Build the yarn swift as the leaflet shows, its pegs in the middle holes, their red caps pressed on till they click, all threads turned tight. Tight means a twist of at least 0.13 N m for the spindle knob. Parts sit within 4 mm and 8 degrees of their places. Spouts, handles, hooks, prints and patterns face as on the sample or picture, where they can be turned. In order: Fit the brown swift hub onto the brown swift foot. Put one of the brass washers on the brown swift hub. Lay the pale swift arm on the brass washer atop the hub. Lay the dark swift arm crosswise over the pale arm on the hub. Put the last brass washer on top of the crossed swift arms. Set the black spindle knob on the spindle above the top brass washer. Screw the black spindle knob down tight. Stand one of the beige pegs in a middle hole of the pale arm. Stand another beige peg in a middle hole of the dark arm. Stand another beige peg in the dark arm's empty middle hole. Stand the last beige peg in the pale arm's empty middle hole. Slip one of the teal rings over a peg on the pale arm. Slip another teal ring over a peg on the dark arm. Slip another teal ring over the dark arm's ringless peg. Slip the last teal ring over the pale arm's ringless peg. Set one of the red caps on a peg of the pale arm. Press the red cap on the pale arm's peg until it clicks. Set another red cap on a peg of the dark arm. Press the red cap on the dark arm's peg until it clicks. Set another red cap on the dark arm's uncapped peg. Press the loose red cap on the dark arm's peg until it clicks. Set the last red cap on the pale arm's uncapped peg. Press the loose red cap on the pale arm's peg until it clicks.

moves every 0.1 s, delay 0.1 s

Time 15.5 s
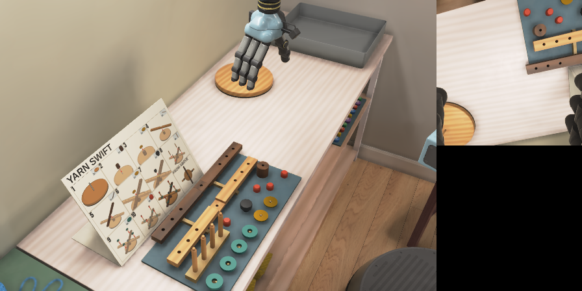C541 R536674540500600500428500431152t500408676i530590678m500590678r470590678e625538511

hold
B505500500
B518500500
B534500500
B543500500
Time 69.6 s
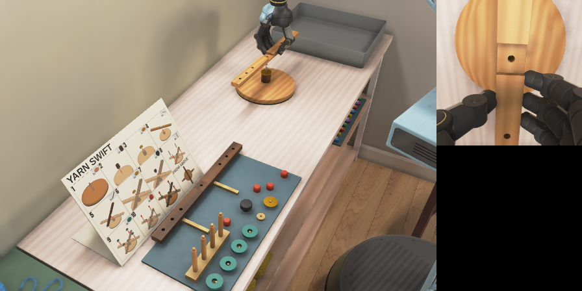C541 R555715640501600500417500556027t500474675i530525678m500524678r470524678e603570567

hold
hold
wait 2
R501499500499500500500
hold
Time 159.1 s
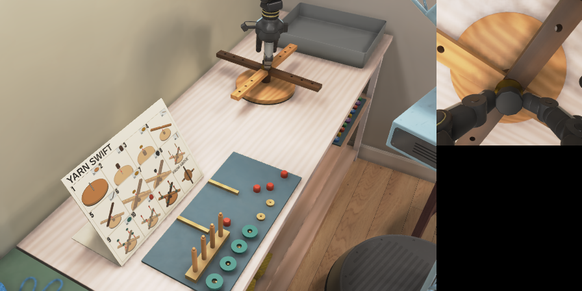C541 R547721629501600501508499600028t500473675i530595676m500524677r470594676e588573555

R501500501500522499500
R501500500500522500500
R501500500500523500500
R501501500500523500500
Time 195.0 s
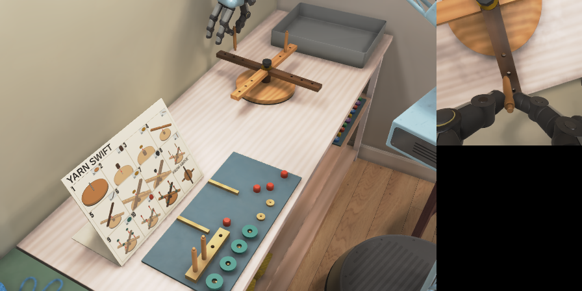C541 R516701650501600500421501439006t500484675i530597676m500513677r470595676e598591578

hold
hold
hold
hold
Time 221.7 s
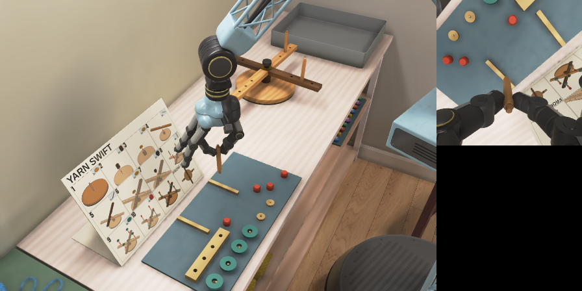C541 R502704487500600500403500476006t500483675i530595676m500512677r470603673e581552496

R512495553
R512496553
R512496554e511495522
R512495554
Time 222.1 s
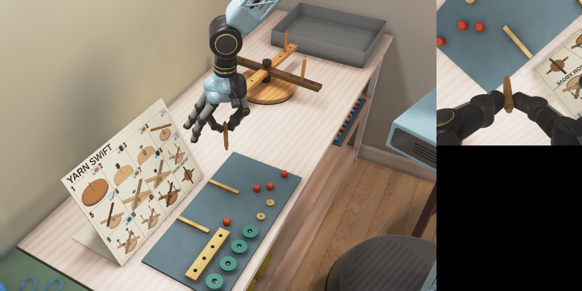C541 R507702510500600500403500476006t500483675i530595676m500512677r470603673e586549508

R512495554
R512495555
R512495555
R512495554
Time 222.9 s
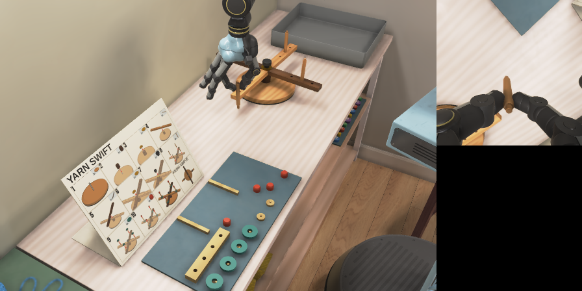C541 R517698557500600500403500476006t500483675i530595676m500512677r470603673e596548529

R512496554
R512495554
R512495554
R512497552
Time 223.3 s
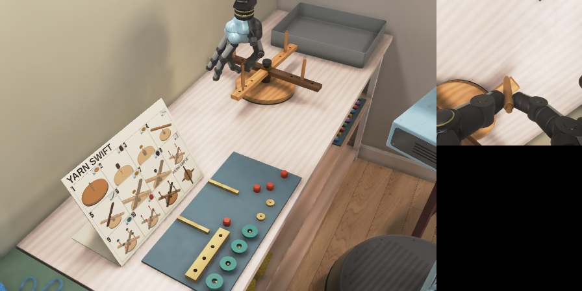C541 R522696580500600500403500476006t500483675i530595676m500512677r470603673e600551540

R510505545
R508512535
R504516520
R502514507
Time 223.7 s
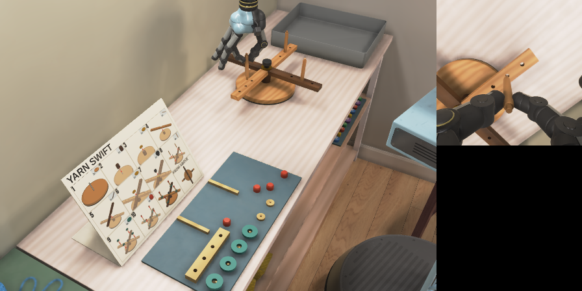C541 R526699598500600500403500476006t500483675i530595676m500512677r470603673e602556550

R501509501
hold
hold
R500499499
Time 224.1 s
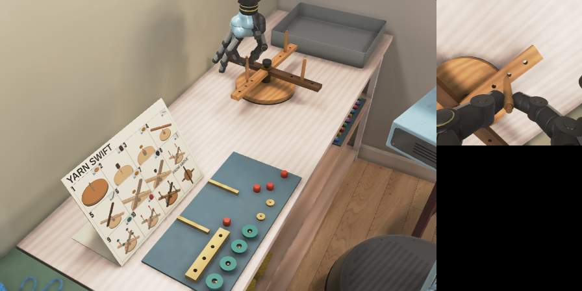C541 R526702599500600501403500476006t500483675i530595676m500512677r470603673e601558552

hold
hold
hold
R500504500499500502500
R501508500499500504500
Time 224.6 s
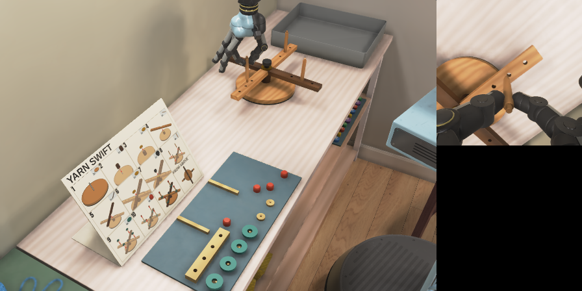C541 R526702598500600501403500476006t500483675i530595676m500512677r470603673e601558552

R501510500499500504500
R500508499500500502500
R499508498501500500500
R498509497503500499500
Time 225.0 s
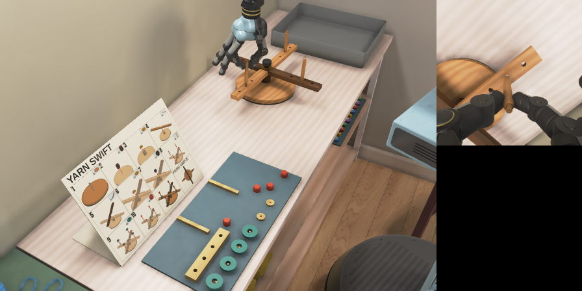C541 R526706598496600500403496476006t500483675i530595676m500512677r470603673e602559554

R498509497
R499508498502500499500
R501506500
hold
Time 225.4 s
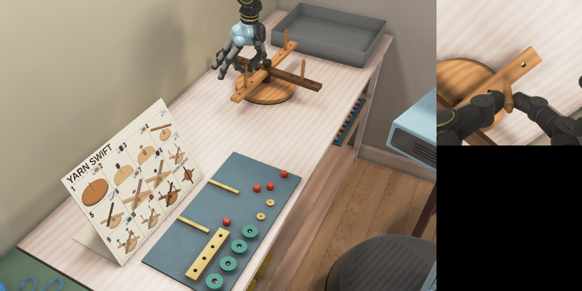C541 R525710597497600503403498476006t500483674i530595676m500512677r470603673e599560552

hold
hold
R500505500
R500508500
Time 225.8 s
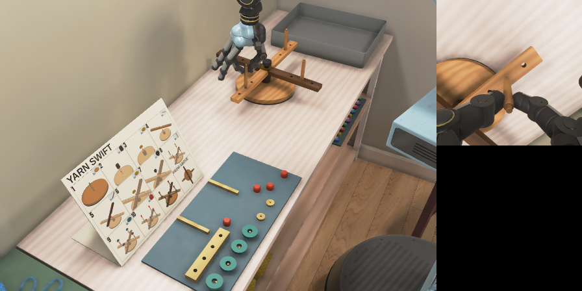C541 R525710597497600503403498476006t500483674i530595676m500512677r470603673e599560552

R500509500
R501509500
R501507500
hold
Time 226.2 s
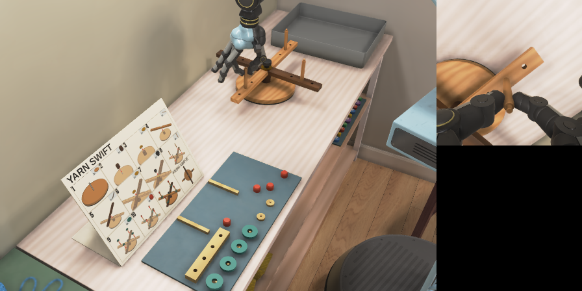C541 R525712597497600503403498476006t500483674i530595676m500512677r470603673e598561553

hold
hold
R501500501
R501496501499500500500t500519492m500469484r500504497
R502494502498500501500t500507498m500489496r500502499
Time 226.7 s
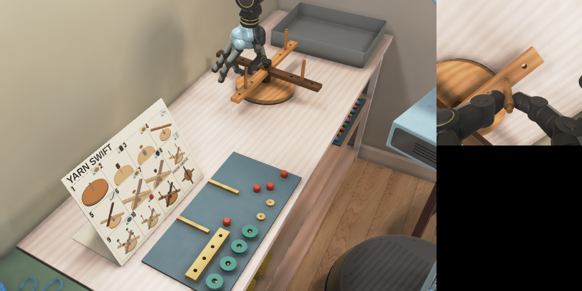C541 R525712597497600503403498476006t500483674i530595676m500512677r470603674e598561553

R502493502497500502500t500499500m500499500r500501500
Rm500501500
R500498501
R499500500t500500499m500500499r500499500
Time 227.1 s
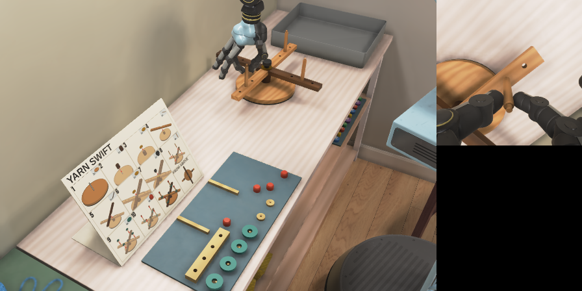C541 R526710598496600500403496476010t500481675i530595676m500515678r470603674e601561555

Rt500497499i500505497m500503499r500504498
Rt500492500i500514493m500509499r500510493
Rt500489501i500517491m500511500r500515490
Rt500493501i500516490m500507500r500512491
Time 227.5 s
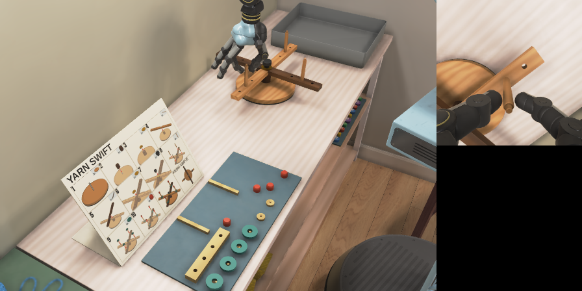C541 R526710598496600500403496476019t500477675i530603672m500519677r470608670e601561555

R500498500i500515489m500503501r500512491
R501492500t500496501i500513490m500504501r500506495
R501482499t500493500m500507500r500509492
R500469499t500490500i500505496m500510500r500505496
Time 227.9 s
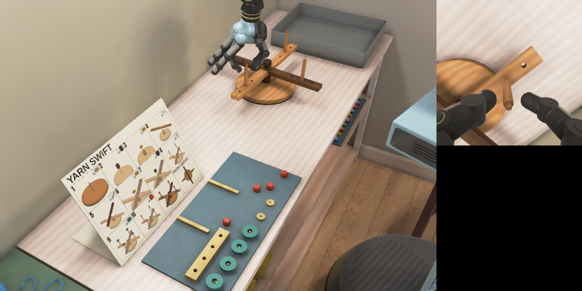C541 R526708598496600500403496476032t500471676i530621660m500526678r470620661e601560554

R500463494t500489500m500511500r500504496
R500466482t500493500i500501499
R499478469499501499500m500504500
R498494457499503499500
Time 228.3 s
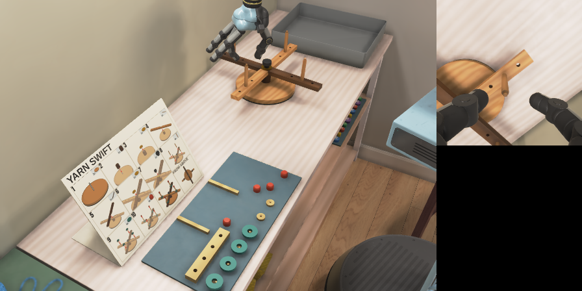C541 R526694593495600500403496476053t500461676i530624657m500537678r470624658e606552549

R499508450500505499500
R499512447500506500500
R499512446500507500500
R498512447500508499500
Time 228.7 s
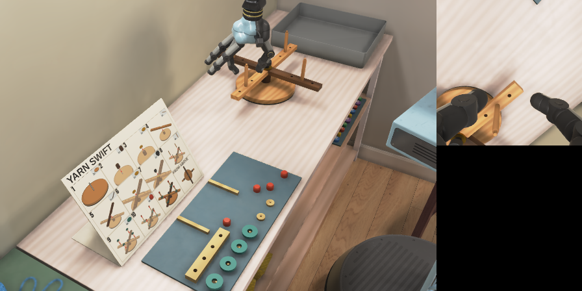C541 R525696572496600501401496484054t500460676i530624657m500538678r470625657e604547538

R498513447499509499500
R498513447499509499500
R499513448500509499500
R499513447500509499500
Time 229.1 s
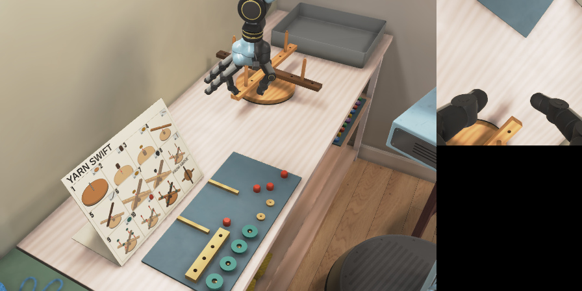C541 R525702549497600501400497497054t500460676i530624657m500538678r470625657e599545527

R498513447500508500500
R499512448499508500500
R499512447499509499500
R498512447500509499500
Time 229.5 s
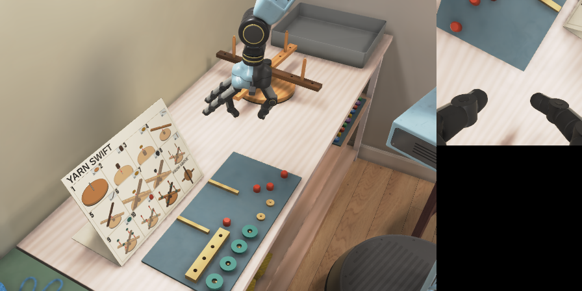C541 R524707526498600501401498510054t500460676i530624657m500538678r470625657e594545514

R499513447500508500500
R499513447499508500500
R499513448499509499500
R499513448500509499500
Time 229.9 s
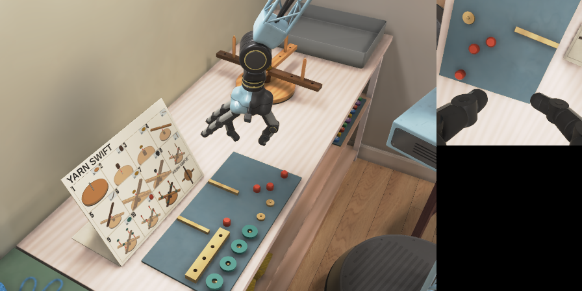C541 R524713504499600501403498523054t500460676i530624657m500538678r470625657e588546500

R499513447500509500500
R499512447499508500500
R499512447499508500500
R498513448500508500500
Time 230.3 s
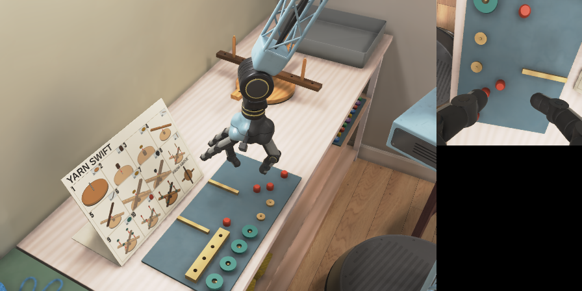C541 R524719481500600501407499536054t500460676i530624657m500538678r470625657e584549485

R498512447500508500500
R499512447499506500500
R499515451499504500500
R499521460500502500500
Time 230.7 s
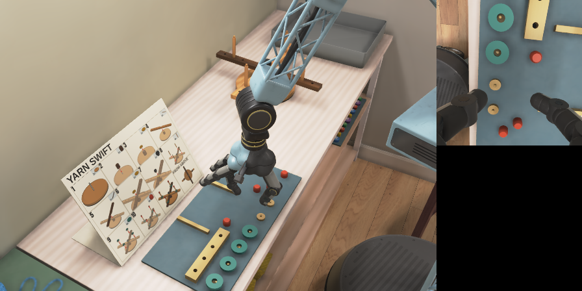C541 R523724458500600500411500546054t500460676i530624657m500538678r470625657e581554469

R499524472500501500500
R500521486
R500513496
R501506500
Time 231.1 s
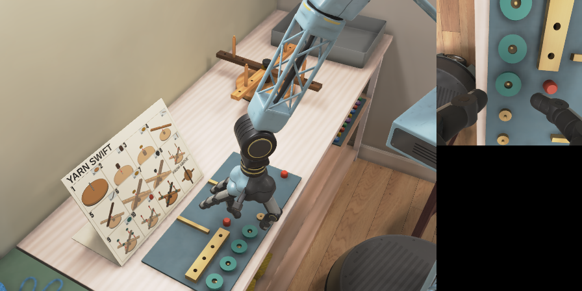C541 R523733448500600501412500547054t500460676i530624657m500538678r470625657e577561459

hold
hold
hold
hold
R500505500
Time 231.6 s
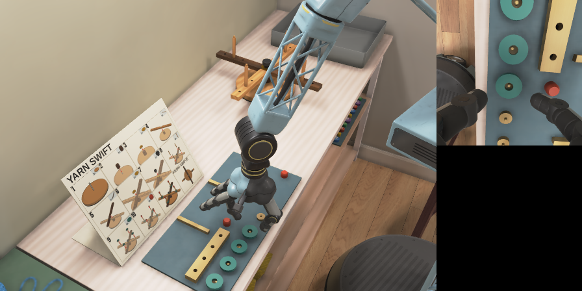C541 R523734448500600501412500547054t500460676i530624657m500538678r470625657e576562459

R500511500
R499518500
R500520500t500501500m500498500
R500518500t500505500m500495500
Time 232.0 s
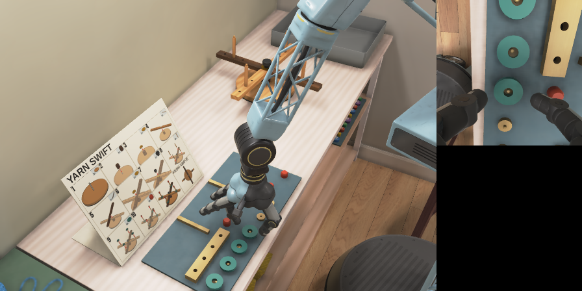C541 R523740448500600501412500547054t500460676i530624657m500538678r470625657e573566458

R500513500t500508500m500491500
R500507500t500511500m500489500
Rt500501500m500498500
Rt500504499i500497502m500492498r500497503
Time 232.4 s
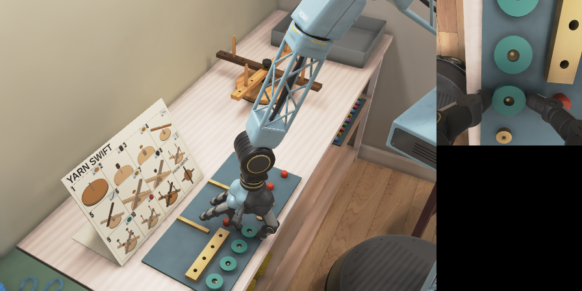C541 R522744448500600501412500547040t500467676i530624657m500530678r470625657e570570457

Rt500508498i500493506m500485496r500493506
Rt500511497i500493506m500482494r500493506
Ri500492506m500484495r500492506
Rt500512497i500492506m500483495r500492506
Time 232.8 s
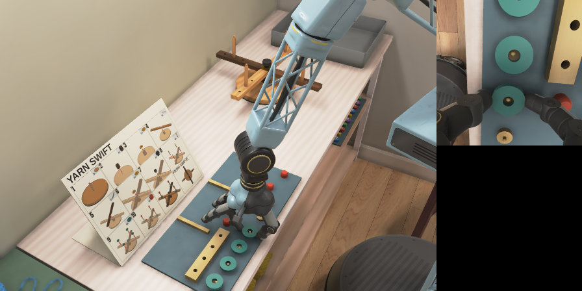C541 R523744448500600500412500547037t500467675i530618662m500528677r470619662e570570457

Ri500492506r500492506
R500499500i500492505m500484495r500492505
R500493500i500492505r500492505
R500484501i500492505r500492505
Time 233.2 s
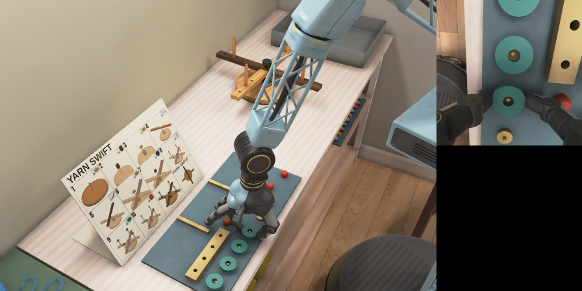C541 R523744448500600500412500547037t500468675i530608669m500528677r470609669e570570458

R501468504i500492505r500492505
R503457510i500493504r500492504
R506456524
R509463539
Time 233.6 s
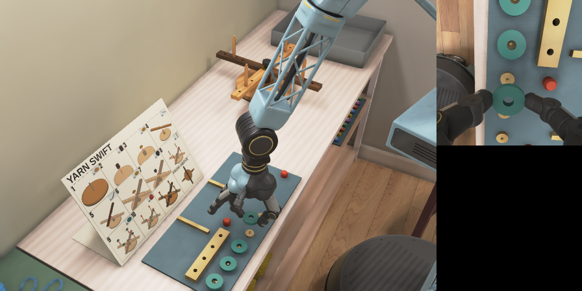C541 R523730451500600500412499547037t500468675i530599675m500528677r470599674e577561460

R511475550r500496502
R512484555500501499500
R512489556
R513490557
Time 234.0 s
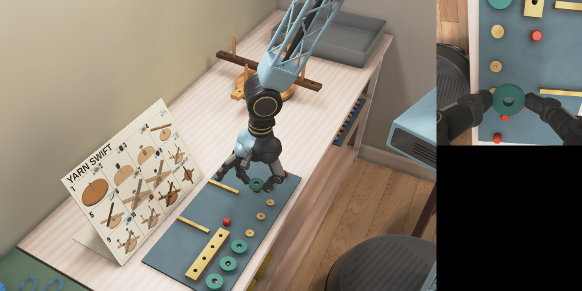C541 R528720472500600500412500548037t500468675i530598675m500528677r470595676e584550474

R513489557500501500500
R513489557
R513490556
R513490556500501499500
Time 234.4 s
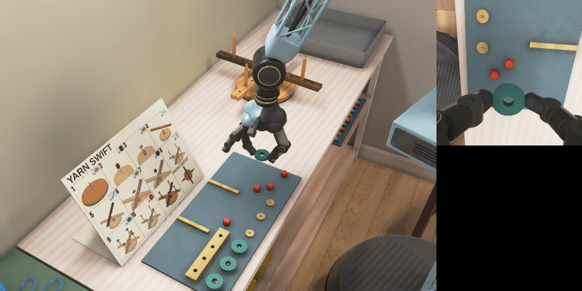C541 R533715497500600500412500548037t500468675i530598675m500528677r470594677e589545490

R513489557
R513489558501501500500
R513490557501501500500
R513490556
